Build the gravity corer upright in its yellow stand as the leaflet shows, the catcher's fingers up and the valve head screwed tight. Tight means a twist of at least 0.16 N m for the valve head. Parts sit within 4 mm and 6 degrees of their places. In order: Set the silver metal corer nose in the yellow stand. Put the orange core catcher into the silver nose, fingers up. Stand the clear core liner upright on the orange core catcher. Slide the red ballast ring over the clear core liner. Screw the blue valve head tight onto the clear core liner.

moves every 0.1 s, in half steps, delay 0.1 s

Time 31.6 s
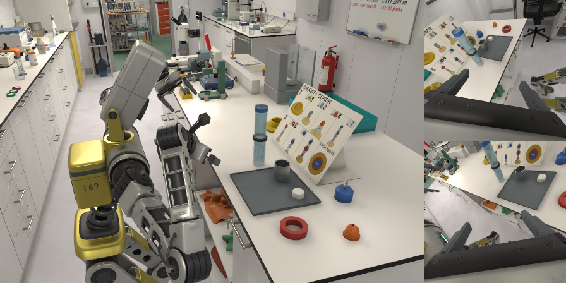C526 R490620475527561574583524450110e484644393 L470618583564557448423542452110e380630628

hold
L504502488498494501500
L511502468495486504494
L519506448492476507500
L524508433488470509489
L525506426486466508500
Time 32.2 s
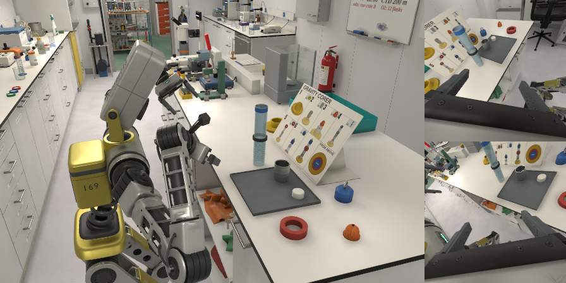C526 R490620475527561574583524450110e484644393 L474619573569557456430536438110e389631631

L527504425486466508486
L528500432486466508500
L525500437486468508490
L517504449489476506500
L507510461493484505500
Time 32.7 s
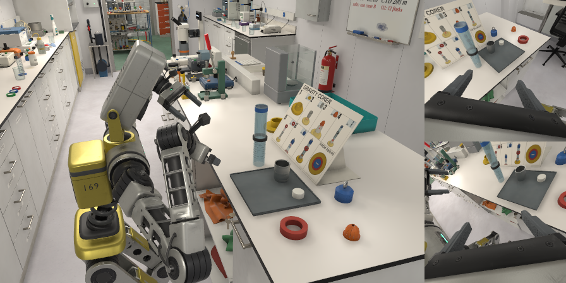C526 R490620475527561574583524450110e484644392 L480620556576558469449524417095e420626631

L500508478494490502500
L499504492
hold
hold
hold
R500496500 L500496500e497490497
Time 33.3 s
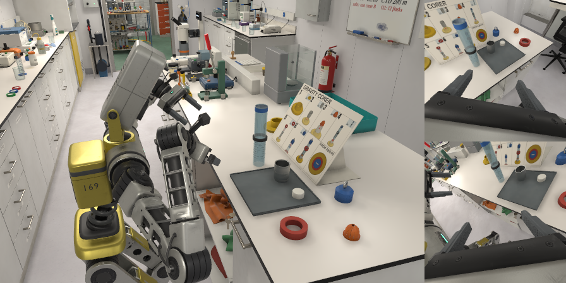C526 R490620475527561574583524450110e484644393 L480621553577557471452521415095e423624630

R500484500e500484500 L500484500e497478499
R500470500e500470500 L500468500e500466500
R500456500e501456502 L500458500e500454500
R500446500e499444496 L500448500e502448499
R500440500e490434491 L500440500e506444498
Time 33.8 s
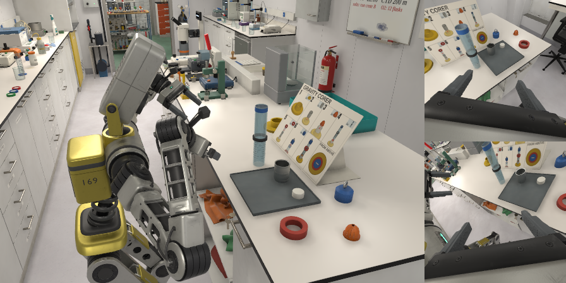C526 R490612475527561574583524450110e484635392 L481614553577558471452521415095e423615630

R500444500e493440494 L500444500e506448498
R500452500e499450498 L500452500e502452499
R500456500e503458501 L500456500e500454500
R498456501e503456501 L500454500e500452500
R498454501e503456501 L500454500e500452500
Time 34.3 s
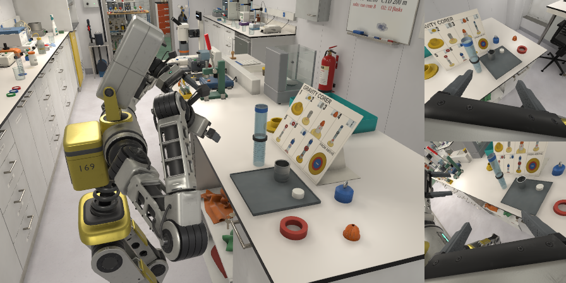C526 R490598475527561574583524450110e483621391 L481599553577558471452521415095e424602630

R500462500e507464506 L500462500e496456501
R501474502e510480509 L500476500e494468502
R501490502e507492506
hold
hold
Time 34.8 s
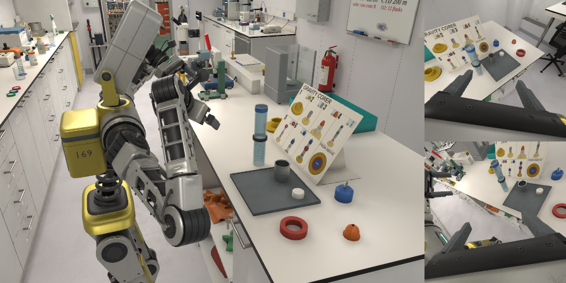C526 R490592475527561574583524450110e484616393 L480593553577558471452521415095e423596630

L500496500
hold
B502500500
B511500500
R502500499 B526500500
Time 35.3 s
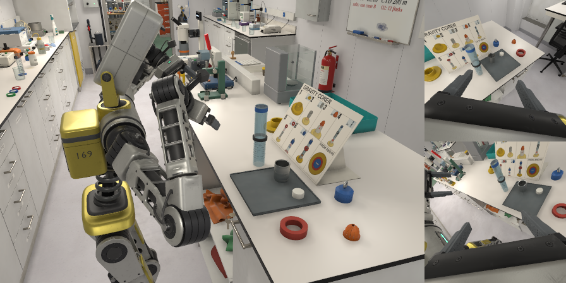C526 R490591475527561574583524450110e486616393 L481592553577557471452521415095e425596630

B540500500
L508504503501500502500 B545500500
L504502500 B539500500
B524500500
B508500496
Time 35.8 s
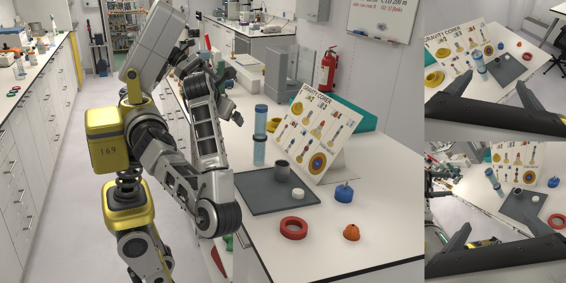C526 R509592482527561574583524450110e504616399 L500593559576558471452521415095e443596637

B499500484
B498500466
B499500450
L504500499 B500500441
R499500498 B500500442
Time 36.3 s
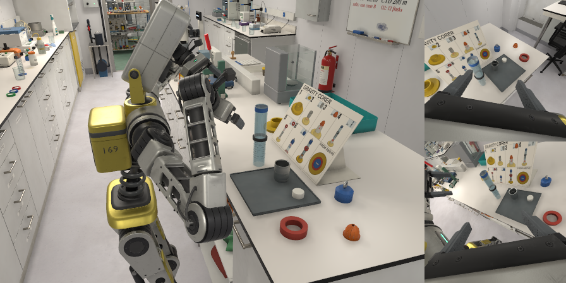C526 R506591475533561572579524443110e494616393 L504593553574558465445521419095e454595635

B501500450
B501500465
B500500483
R501500502 L499500503
hold
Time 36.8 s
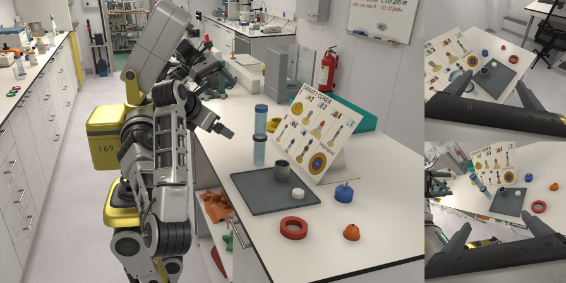C526 R500591463544561566569524431110e475616385 L511593541567558454433521429095e474595630

hold
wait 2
L500500500
hold
hold
L526510496499496503500
